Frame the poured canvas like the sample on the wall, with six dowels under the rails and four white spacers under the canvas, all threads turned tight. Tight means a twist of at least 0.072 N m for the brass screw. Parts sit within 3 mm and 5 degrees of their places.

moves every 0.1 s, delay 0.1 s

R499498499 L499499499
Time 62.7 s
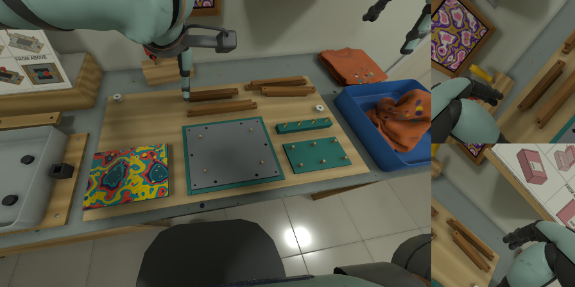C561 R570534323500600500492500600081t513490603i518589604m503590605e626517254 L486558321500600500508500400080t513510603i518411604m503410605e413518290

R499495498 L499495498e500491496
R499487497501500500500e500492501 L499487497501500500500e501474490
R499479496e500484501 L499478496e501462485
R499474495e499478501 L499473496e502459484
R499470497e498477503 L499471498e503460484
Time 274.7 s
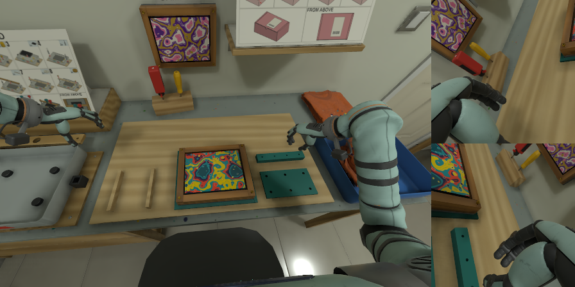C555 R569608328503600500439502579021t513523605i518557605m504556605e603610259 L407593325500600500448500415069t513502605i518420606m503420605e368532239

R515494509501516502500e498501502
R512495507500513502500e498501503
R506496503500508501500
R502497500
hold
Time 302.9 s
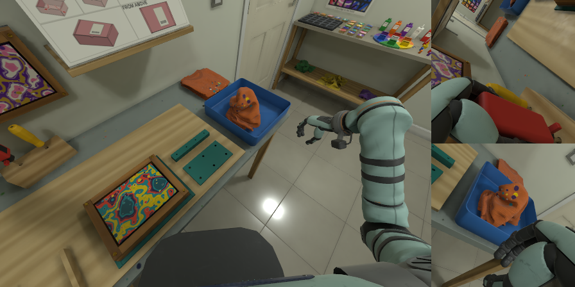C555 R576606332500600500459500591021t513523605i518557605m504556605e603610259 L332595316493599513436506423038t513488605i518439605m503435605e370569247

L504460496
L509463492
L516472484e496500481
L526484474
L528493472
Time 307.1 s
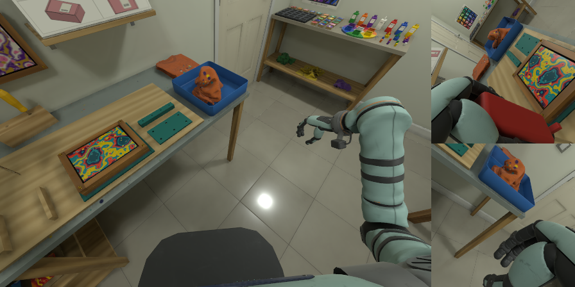C555 R575606332500600500459500591021t513523605i518557605m504556605e603610259 L345580304493599513436506423038t513488605i518440605m503435605e367570229

L516497516500498500500t500473493i499518495m501508498
L523498527500497500500t500476494i499516496
L528499534500496500500t500477495i499515496m500507498
L531499538501495500500t500479496
L532499539501495500500i499514496m500506498e506506527
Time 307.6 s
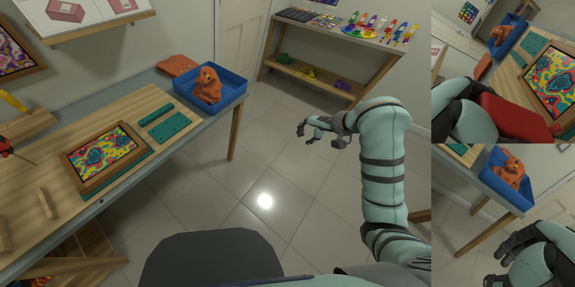C555 R575606332500600500459500591021t513523605i518557605m504556605e603610259 L355580317492599512440505420038t513488604i518439605m504435605e368571237

L532499538501495500500t501480497i499514497e507506530
L533498538501495500500t501480497i500513497e508504531
L532498538500495500500t501481497m501506499
L532498539500496500500
L533499539501495500500
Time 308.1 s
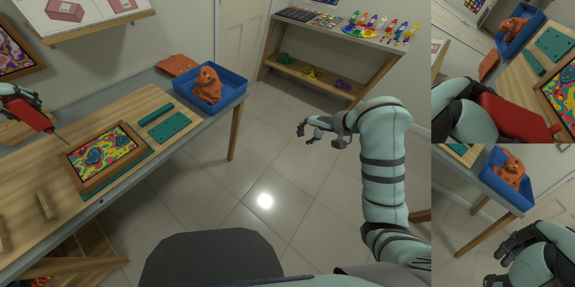C555 R575606332500600500459500591021t513523605i518557605m504556605e603610259 L373581341491599510449504414039t512489605i518439606m504435605e373572254

L533499539501495500500
L532499539501495499500
L532499539501495499500
L532499538501496500500e526501537
L530498535501496500500
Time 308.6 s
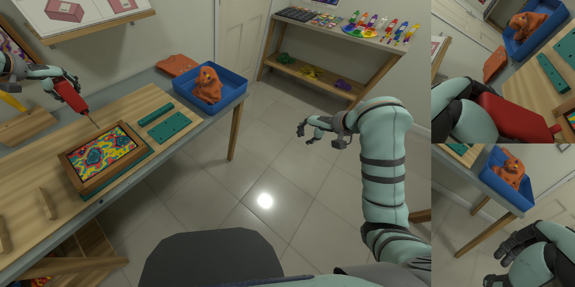C555 R575606331500600500459500591021t513523605i518557605m504556605e603610259 L390583363491599509457504410039t512489605i518439606m504435605e383572273

L524499527501496500500
L516501518
L509500508
L503498501
Lt502482497
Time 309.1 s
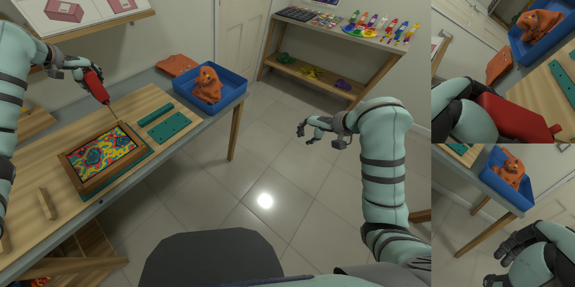C555 R575606331500600500459500591021t513523605i518557605m504556605e603610258 L397584372490599510460505409039t512489605i518439606m504435605e389571281

hold
hold
hold
L500497499
hold
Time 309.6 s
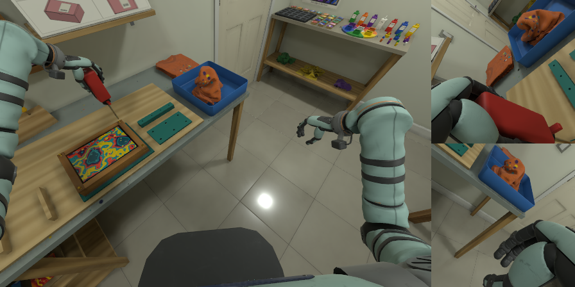C555 R575606331500600500459500591021t513523605i518557605m504556605e603610259 L397584372490599510460505409039t513489605i518439606m504435605e389571281

Lm499506499
hold
hold
L500499496
L500501494
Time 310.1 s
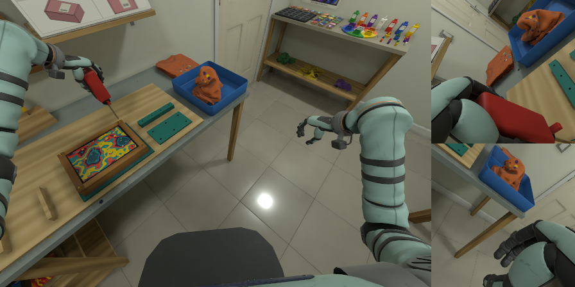C555 R575606331500600500459500591021t513523605i518557605m504556605e603610259 L397584371490599510460505409039t514489605i518439606m503435605e389572280

L500500496500499500500
L500499498
L500499499
L500500500
hold
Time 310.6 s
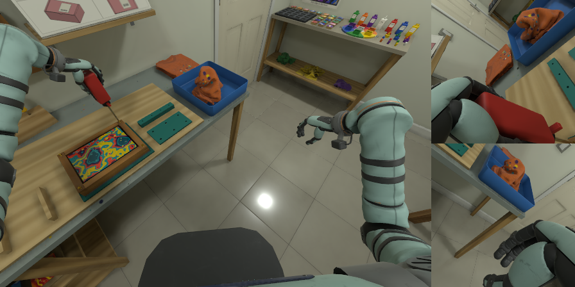C555 R575606331500600500459500591021t513523605i518557605m504556605e603610259 L396586371490599509461505408039t514489605i518439606m503435605e389572280

L501499499
hold
L500498499
L500498499
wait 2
L501499499t501473493i499518495m501509497
L501502499t502465489i499523492m501512496
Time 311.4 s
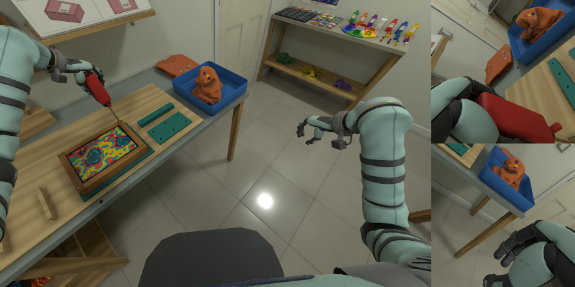C555 R575606331500600500459500591021t513523605i518557605m504556605e603610259 L397586371490599510461505408038t514489605i518439606m504435605e389573280

L500504498
L500505498t502465489i499525492m500512497
L499506499
L499507500
hold
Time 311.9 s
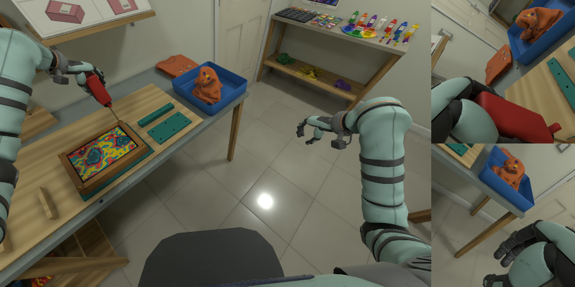C555 R575606332500600500459500591021t513523605i518557605m504556605e602610260 L396587372490599510461506408037t512488604i518440606m504435605e389573281

L498508500
L498508500
hold
hold
L498508500
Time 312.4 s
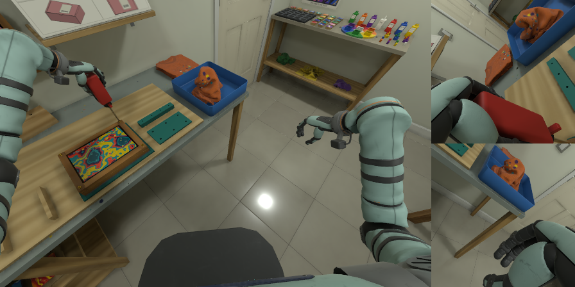C555 R575606332500600500459500591021t513523605i518557605m504556605e602610260 L396587372490599510461505408037t512488604i518440606m504435605e389574281

hold
hold
hold
L498508499
hold
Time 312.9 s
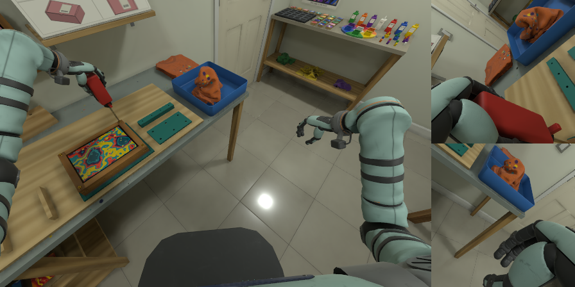C555 R575606332500600500459500591021t513523605i518557605m504556605e602610260 L396588372490599510461505408037t512488604i518440606m504435605e389574281

hold
hold
L498508500
hold
L498508499
